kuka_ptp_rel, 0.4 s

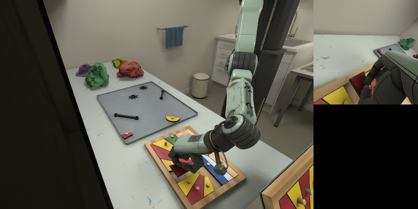R joints -37 43 42 -40 -94 102, 667 267 61, 2 -7 -100, 43 -90 7, 0, tips 22 41 128, 25 67 130, 8 54 75, -13 52 68. Torso joints 704. Base. Camera 940 547 566, -44 -73 -53, -85 52 -2

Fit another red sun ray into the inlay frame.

PTP_REL {A1 -0.02, A2 -0.97, A3 6.49, A4 -0.45, A5 -4.22, A6 -3.59}
GRIP(0.0)
SET_torso({t1 -27.1})
